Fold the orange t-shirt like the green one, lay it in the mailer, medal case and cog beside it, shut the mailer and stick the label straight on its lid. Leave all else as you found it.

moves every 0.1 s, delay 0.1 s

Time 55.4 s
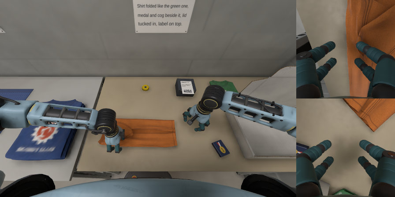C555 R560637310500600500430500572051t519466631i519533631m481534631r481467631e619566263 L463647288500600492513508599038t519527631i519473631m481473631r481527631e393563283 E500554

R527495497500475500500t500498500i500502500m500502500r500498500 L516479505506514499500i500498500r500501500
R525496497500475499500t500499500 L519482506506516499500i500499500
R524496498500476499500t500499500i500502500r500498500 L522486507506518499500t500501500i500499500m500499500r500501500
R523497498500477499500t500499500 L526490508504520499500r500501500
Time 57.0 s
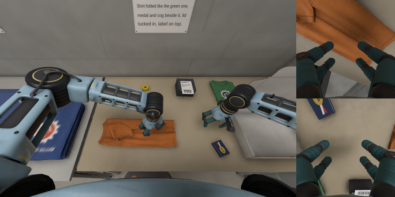C555 R582635309500600500400500504058t519463631i519537631m481537631r481463631e625557249 L508639303500600500590500544042t519529631i519471631m481470631r481529631e435561303 E500554

L538509506502521496500
L534514505502519495500
L531517505502518495500
L528519504501516496500
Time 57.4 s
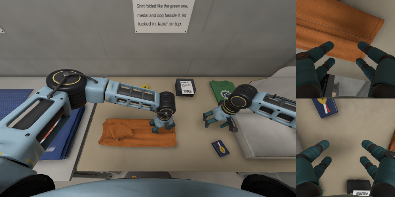C555 R582635309500600500400500501058t519463631i519537631m481537631r481463631e625557249 L520642305503600500597497523043t519529631i519471631m481470631r481529631e445564302 E500554

L525519503501515496500
L523519502501513497500
L520518502502512497500
L518516502502511497500
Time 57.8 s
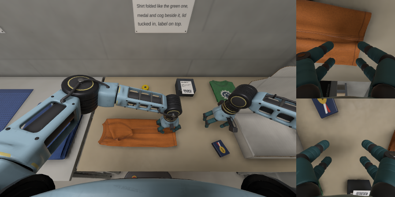C555 R582635309500600500400500501058t519463631i519537631m481537631r481463631e625557249 L528648306506600500599494508043t519529631i519471631m481470631r481529631e452568300 E500554

L516515501501510497500
L511510501
L506506500
hold
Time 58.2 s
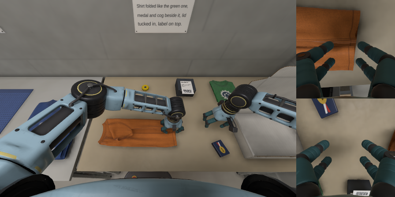C555 R582635309500600500400500501058t519463631i519537631m481537631r481463631e625557249 L532652307508600499600492500043t519529631i519471631m481470631r481529631e456570299 E500554

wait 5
R498499499
hold
hold
hold
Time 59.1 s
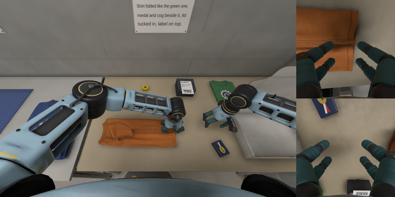C555 R582635309500600500400500501058t519463631i519537631m481537631r481463631e625557249 L532652307509600500600491500043t519529631i519471631m481470631r481529631e456570299 E500554

hold
L499500499500500501500
L500501499500500502500
R499499499 L500503498500500504500
L500505498500500505500
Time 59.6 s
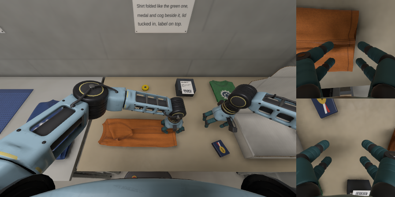C555 R582635309500600500400500501058t519463631i519537631m481537631r481463631e625557249 L533652307507600500600493500043t519529631i519471631m481470631r481529631e457571298 E500554

L500508498501500507500
L501511498501500508500
L501514499501500509500
L500515499500500509500
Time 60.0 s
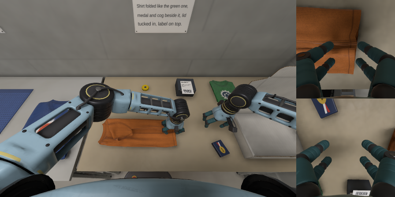C555 R582635309500600500400500501058t519463631i519537631m481537631r481463631e625557249 L533656307499600500600501500043t519529631i519471631m481470631r481529631e463572296 E500554

L500515499500500507500
L500514499500500505500
L500513498501500504500
L499511499
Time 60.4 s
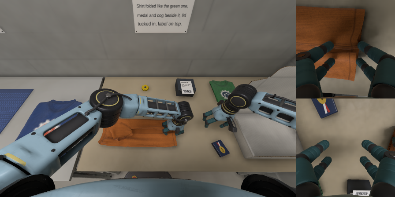C555 R582635309500600500400500501058t519463631i519537631m481537631r481463631e625557249 L533660307492600500600508500043t519529631i519471631m481470631r481529631e468574293 E500554

L499508498
L499504499
Lr500501500
Lt499501500
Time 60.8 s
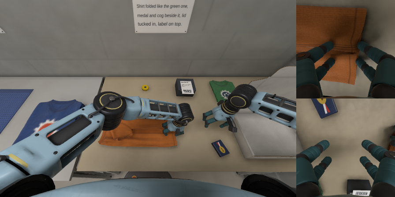C554 R582635309500600500400500501058t519463631i519537631m481537631r481463631e625557250 L533662307491600500600509500042t518529630i519471631m481470631r481529631e470575292 E500554

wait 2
L497502499500500501500t500498500i500504500m500504500r500497500
Lt500492499i500513498m500513498r500488498
L496502499500500502500t500484496i500524493m500524493r500476493
L495501499t500476492i500535485m500535485r500466486
L495501499500500502500t500480493r500472488
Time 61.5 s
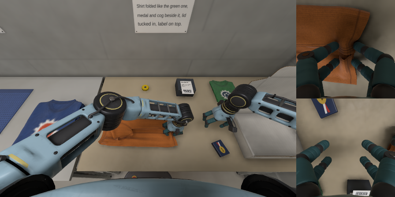C555 R582635309500600500400500501058t519463631i519537631m481537631r481463631e625557249 L532663307490599500599510500008t518514627i519490626m481489626r481510626e470575291 E500554

L495500499500500502500t500489497i500515494m500516494r500485494
L496500499500500502500t500495500i500507499m500509498r500492498
L496500499500500502500t500496501i500505500m500507499r500494500
L496500499500500502500i500505499
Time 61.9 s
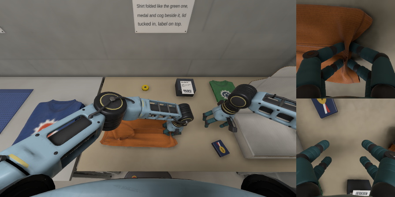C554 R582635309500600500400500501058t519463631i519537631m481537631r481463631e625557249 L531662307488599500599512500004t518512628i519492627m481490628r481510627e470575291 E500554

L495500499t500494499i500507498m500509497r500491498
L495501499500500502500t500493498i500509497m500511496r500490496
L495501499t500492497i500511496m500513495r500488495
R499499499 L495501499500500502500t500489495i500516492m500518491r500484492
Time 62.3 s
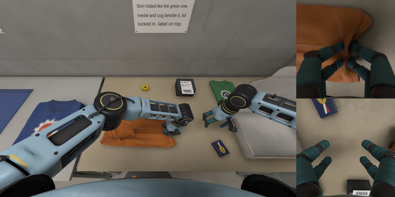C554 R582635309500600500400500501058t519463631i519537631m481537631r481463631e625557250 L530662307486599500599514500004t518511629i519491628m481490629r481509628e470575291 E500554

L495501499t500486494i500520490m500521489r500480490
L495501499500500502500t500481491i500526484m500528483r500473484
L495501500t500480490i500527483m500529482r500472483
L495501500500500502500m500529481r500472482
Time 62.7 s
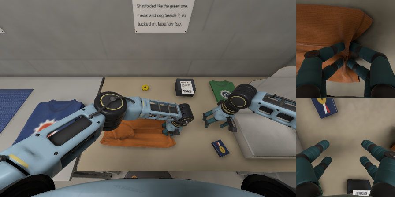C554 R582635309500600500400500501058t519463631i519537631m481537631r481463631e625557250 L529662307484599500599516500002t518511629i519492628m481490629r481508628e470575291 E500554

Li500527482
L496502499
hold
hold
hold
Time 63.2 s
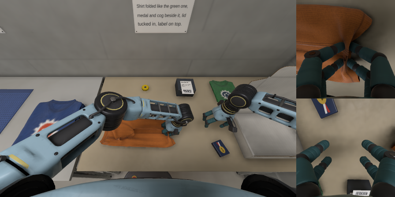C554 R582635309500600500400500501058t519463631i519537631m481537631r481463631e625557250 L529662307483599500599517500002t518511629i519492628m481490629r481508628e470575292 E500554

L497497499
L497492499500500499500
L496488499500500498500
L496485499500500497500
L496484499
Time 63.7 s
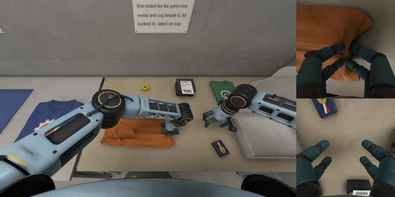C555 R582635309500600500400500501058t519463631i519537631m481537631r481463631e625557249 L528660307485599500599515500002t518511629i519492628m481490629r481508628e468573293 E500554

L495482499500500497500
L495482499500500497500
L494481499500500497500
L493480499499500497500
